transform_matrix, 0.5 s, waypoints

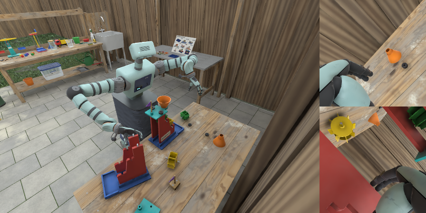R 572 -442 238, 93 -36 0, 36 93 -1, 67, tips 14 0 105, 18 79 106, 4 79 105. L 559 160 274, 0 0 -100, -100 0 0, 81, tips 13 10 103, 18 -89 104, 3 -90 105. Base. Camera 1066 -725 867, -57 57 -59, 72 69 -3
right matrix: -0.003 0.361 0.932 0.572 -0.013 0.932 -0.361 -0.442 -1.000 -0.014 0.002 0.238; gripper: 0.067; thumb: 0.014 0.000 0.105; index: 0.018 0.079 0.106; middle: 0.004 0.079 0.105
left matrix: 0.000 -1.000 -0.003 0.559 -1.000 0.000 0.002 0.160 -0.002 0.003 -1.000 0.274; gripper: 0.081; thumb: 0.013 0.010 0.103; index: 0.018 -0.089 0.104; middle: 0.003 -0.090 0.105
base: 0.000 0.000 0.000

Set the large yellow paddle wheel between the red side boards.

right matrix: -0.003 0.361 0.932 0.569 -0.013 0.932 -0.361 -0.441 -1.000 -0.013 0.002 0.238; gripper: 0.070; thumb: 0.013 -0.002 0.104; index: 0.018 0.080 0.106; middle: 0.004 0.080 0.105
left matrix: 0.001 -1.000 -0.001 0.559 -1.000 -0.001 0.001 0.159 -0.001 0.001 -1.000 0.274
